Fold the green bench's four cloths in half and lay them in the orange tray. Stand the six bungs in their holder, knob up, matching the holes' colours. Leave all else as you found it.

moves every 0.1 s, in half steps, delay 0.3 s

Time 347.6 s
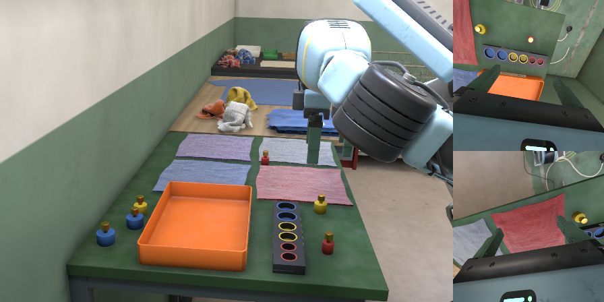C520 R591601547500600501484501401110e625580607 L551574464500600500484500401110e556533388

hold
B501498500
B504493500
B508486500
B513479500
B516473500
B518469500
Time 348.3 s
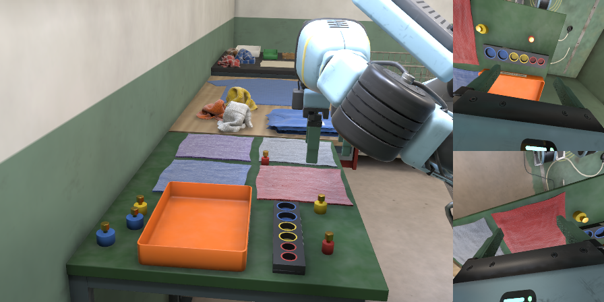C520 R591600549500600501484501401110e625580608 L550574466500600501484501401110e556533389

B519467500
B520466499
B519467499
B518469500
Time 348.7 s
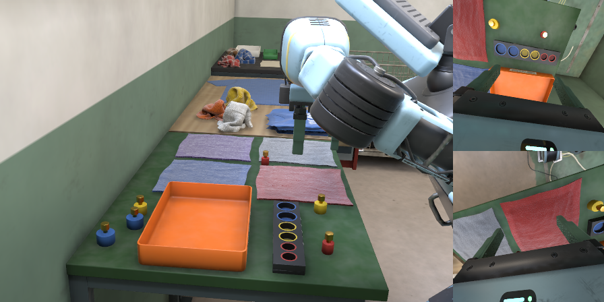C520 R586601562500600501484501401110e620580619 L545574479500600500484500401110e551533400

B516474500
B513479500
B509485500
B504492500
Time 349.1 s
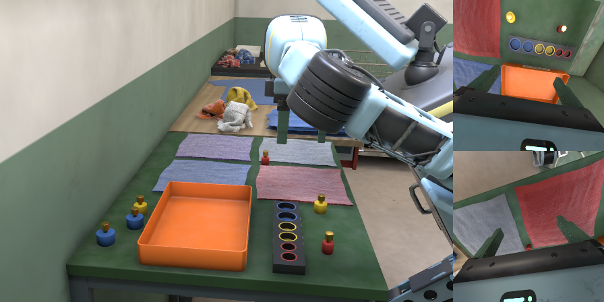C520 R580601577501600501484501401110e614580635 L539574494500600500484500401110e545533416

hold
hold
hold
hold
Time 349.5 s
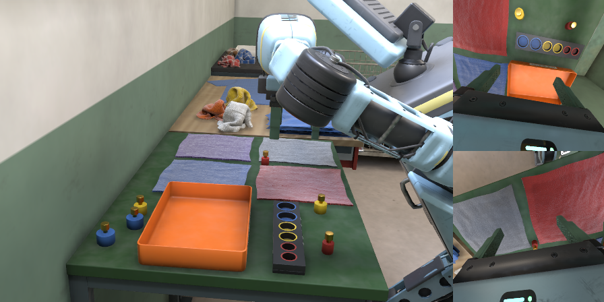C520 R577601583501600501484501401110e611580642 L537574501500600500484500401110e542533423

hold
hold
hold
R497500500500508500500 L504504505500492500500
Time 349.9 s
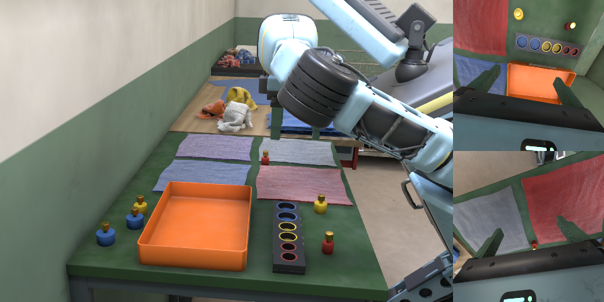C520 R578601583501600501484501401110e612580642 L537574500500600500484500401110e542533423

R496502501500516500493e505488503 L507510509500484500493
R496502501499524498500 L514516514502474499500
R494502499499530498490e511476507 L518520516502468499493
R493502498497532500500 L519522518502466499500
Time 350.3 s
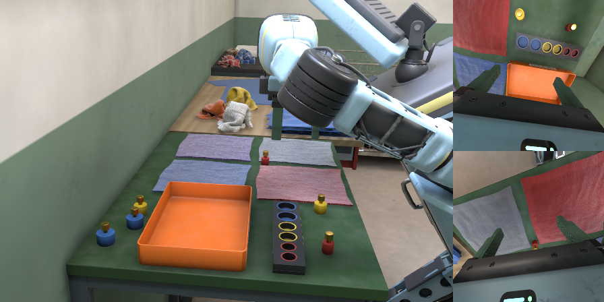C520 R577601583501600501480501402110e612580642 L537575501500600500488500401110e542533424

R493500501497532500495e508482504 L518522519502466499495
R493502501499532498500 L518522519500466497500
R493502501499532498496 L518522516500466497496
R492502499497532500500 L518520519502466499500
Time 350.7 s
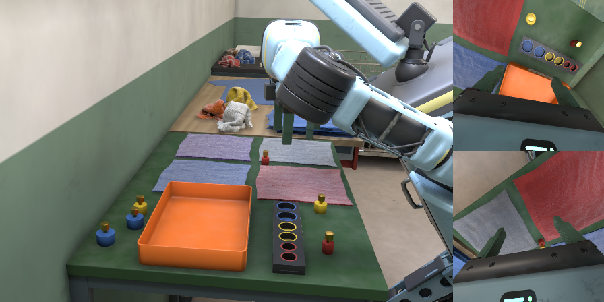C520 R576601583501600499460500409094e613575643 L541579504500600502511502401095e542532426

R492502499497532500496 L518522519502466499496e501492514
R493502501499532498500 L518520519500466500500e503488513
R493502501500532500495 L517520517500466500495e502490516
R494502499500532500500 L517522517502466499500
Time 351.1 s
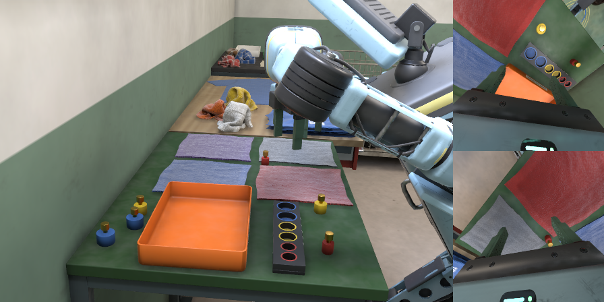C520 R574602583502600498439499421086e613574643 L545584508502600502536502407086e542532429

R493502498499532498496 L519522518502466499496
R492502499497532500500 L519522518502466499500
R493502501497532500495 L518522519502466499495
R493502501499532498500 L518520519502466499500
